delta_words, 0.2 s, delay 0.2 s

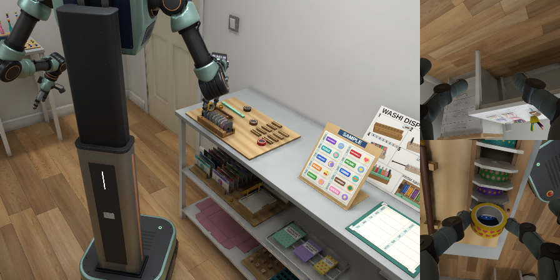R 39 828 1587, -9 99 8, -63 0 -78, 59, tips 0 -29 149, 12 71 147, -12 24 150. L -792 837 1557, -52 84 -15, 13 -9 -99, 68, tips 0 34 145, 12 -71 147, -12 -32 147. Base. Camera 943, 2 55 84, 100 -4 0

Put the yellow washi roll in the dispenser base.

R left 3 down 6 away 5 tipaway 2 tipleft 1 close 15t500503500m500495499 L right 0 open 1m500500500 B500500500
